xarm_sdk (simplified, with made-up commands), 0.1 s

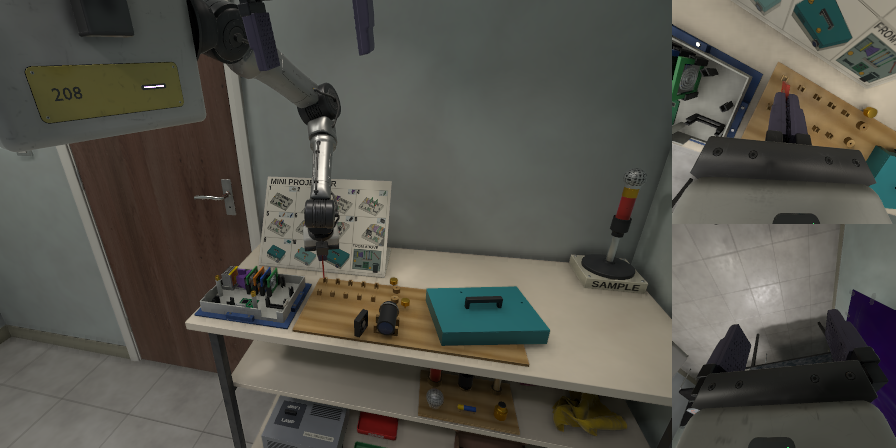R 437 51 651, 5 14 -99, 91 40 11, 94. L 92 443 128, -29 33 -90, 75 67 1, 2. Base. Camera 702 -264 640, -56 72 -41, 80 60 -4
right.set_servo_cartesian([436.6, 50.6, 650.8, 173.9, -6.1, 114.1])
right.set_gripper_position(850)
left.set_servo_cartesian([91.5, 442.9, 128.4, 179.6, -25.9, 131.9])
left.set_gripper_position(22)
base.move(0.0, 0.0, 0.0)

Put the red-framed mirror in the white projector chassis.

right.set_servo_cartesian([436.7, 50.6, 650.9, 173.9, -6.0, 114.1])
left.set_servo_cartesian([63.1, 416.0, 133.2, 179.9, -26.0, 140.8])
left.set_gripper_position(2)
base.move(-0.2, -0.1, 0.0)
